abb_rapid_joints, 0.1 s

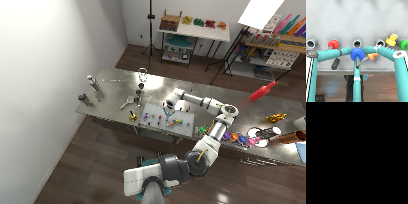R joints 79 58 -95 106 -100 78 14, 452 -235 110, 0 0 -100, -82 -57 0, 24, tips 0 -18 199, 17 10 200, -15 9 199. Torso joints 541. Base. Camera 40 -22 1149, 49 -8 -87, -17 -98 0
MoveAbsJ [79.4,58.2,-95.5,105.5,-99.8,77.6,13.7], vmax, fine, tool0;
g_MoveTo 23.9;
Set_thumb [0.0,-17.8,199.0];
Set_index [16.7,9.6,199.5];
Set_middle [-15.4,9.1,199.2];
Set_torso [540.9];
Set_base [0.0,0.0,0.0];

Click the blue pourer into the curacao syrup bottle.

MoveAbsJ [85.3,59.8,-92.7,108.2,-94.5,84.6,13.6], vmax, fine, tool0;
g_MoveTo 9.1;
Set_thumb [0.0,-1.8,194.0];
Set_index [-5.3,-3.4,190.5];
Set_middle [4.6,-2.9,191.2];
